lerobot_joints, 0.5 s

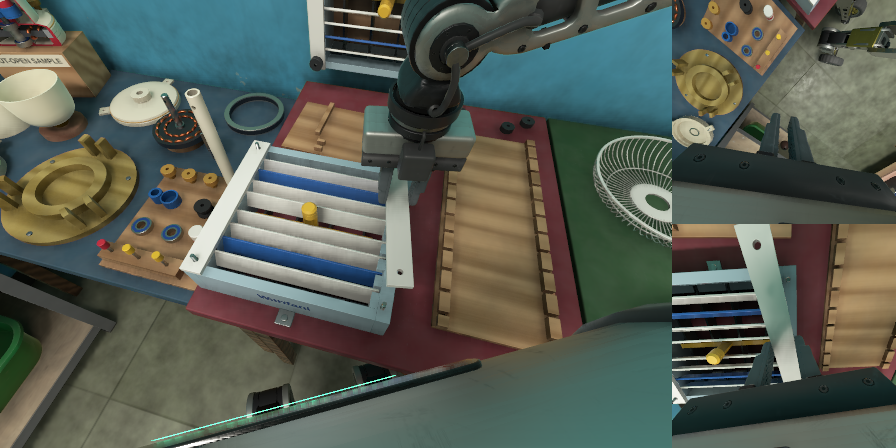R joints 115 44 -120 128 -82 70 95, 337 -157 120, 0 0 -100, -31 -95 0, 30. L joints 112 77 -84 115 -73 112 -49, 340 349 277, 0 0 -100, -100 0 0, 13. Torso joints 363. Base. Head -13 57. Camera 108 -16 442, 52 -12 -84, -23 -97 0
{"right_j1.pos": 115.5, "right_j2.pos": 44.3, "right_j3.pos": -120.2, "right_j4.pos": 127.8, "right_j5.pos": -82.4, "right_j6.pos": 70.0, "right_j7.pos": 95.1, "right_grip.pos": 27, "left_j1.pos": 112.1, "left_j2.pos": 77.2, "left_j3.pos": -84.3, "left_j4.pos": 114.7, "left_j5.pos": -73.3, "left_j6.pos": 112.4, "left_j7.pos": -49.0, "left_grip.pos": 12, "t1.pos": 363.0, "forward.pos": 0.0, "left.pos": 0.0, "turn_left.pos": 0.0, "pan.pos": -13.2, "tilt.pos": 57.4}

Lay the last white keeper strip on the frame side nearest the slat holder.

{"right_j1.pos": 115.6, "right_j2.pos": 43.6, "right_j3.pos": -122.5, "right_j4.pos": 134.4, "right_j5.pos": -86.5, "right_j6.pos": 67.4, "right_j7.pos": 112.4, "right_grip.pos": 0, "left_j1.pos": 112.1, "left_j2.pos": 77.2, "left_j3.pos": -84.3, "left_j4.pos": 114.8, "left_j5.pos": -73.4, "left_j6.pos": 112.4, "left_j7.pos": -49.0, "left_grip.pos": 12, "t1.pos": 363.2, "forward.pos": 0.0, "left.pos": -0.1, "turn_left.pos": 0.0, "pan.pos": -13.2, "tilt.pos": 57.4}
